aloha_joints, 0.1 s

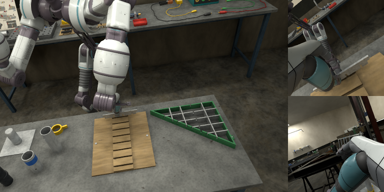R joints 69 7 -15 133 26 -86 69, 659 30 487, 39 83 -41, 90 -24 38, 119, tips 21 -14 152, 30 130 154, 6 130 155. L joints -20 132 -5 98 -30 74 20, 468 531 52, -6 -3 -100, 88 47 -7, 0, tips 22 -48 152, 33 -68 154, 10 -68 154. Torso joints 469. Base. Camera 1122 1021 890, -66 -32 -68, -37 93 -8
[-0.353, 2.307, -0.087, 1.716, -0.526, 1.286, 0.343, 0.00, 0.022, -0.048, 0.152, 0.033, -0.068, 0.154, 0.010, -0.068, 0.154, 1.210, 0.116, -0.263, 2.327, 0.451, -1.505, 1.205, 1.00, 0.021, -0.014, 0.152, 0.030, 0.130, 0.154, 0.006, 0.130, 0.155, 0.469, 0.000, 0.000, 0.000]

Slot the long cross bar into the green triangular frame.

[-0.306, 2.307, -0.122, 1.717, -0.588, 1.333, 0.276, 0.00, 0.023, -0.063, 0.147, 0.032, -0.061, 0.151, 0.009, -0.061, 0.151, 1.210, 0.116, -0.264, 2.326, 0.450, -1.505, 1.205, 1.00, 0.021, -0.014, 0.152, 0.030, 0.130, 0.154, 0.006, 0.130, 0.155, 0.469, 0.000, 0.000, 0.000]
